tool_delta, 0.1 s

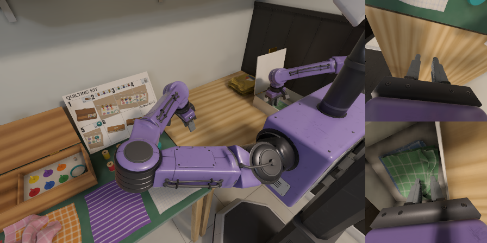R 531 666 874, 20 97 10, -89 23 -40, 24. L 21 558 588, 25 95 18, -57 0 82, 30. Base. Camera 717, -1 67 74, 100 2 0

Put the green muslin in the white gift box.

R501499463499500500500 L500500500 B500500500
